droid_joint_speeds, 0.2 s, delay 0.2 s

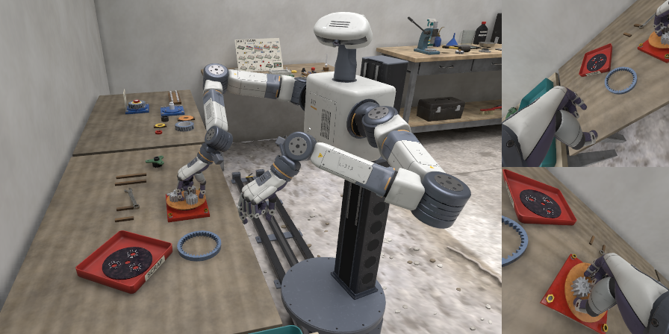R joints 101 25 -117 104 -126 69 -78, 578 -80 58, 0 -1 -100, 98 -18 1, 31, tips 15 15 124, 15 79 125, 7 43 73, -10 41 62, -22 40 58. L joints 63 72 -54 126 65 -75 42, 495 276 163, 0 -1 -100, -98 18 0, 30, tips 15 -15 124, 15 -78 125, 6 -43 75, -10 -40 66, -21 -39 60. Torso joints 610. Base. Camera 835 1022 705, -36 -83 -44, -92 40 -1

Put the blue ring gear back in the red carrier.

[0.12, -0.03, 0.27, -0.05, 0.24, -0.02, 0.02, 0.67, 0.000, 0.000, 0.000, 0.000, 0.000, 0.000, 0.000, 0.000, 0.000, 0.000, 0.000, 0.007, 0.000, 0.000, 0.000, -0.09, -0.50, -0.04, -0.64, 0.01, 0.24, 0.03, 0.68, 0.000, 0.000, 0.000, 0.000, 0.000, 0.000, 0.000, 0.000, 0.000, 0.000, 0.000, 0.000, 0.000, 0.000, 0.000, 0.000, 0.000, 0.000, 0.00]
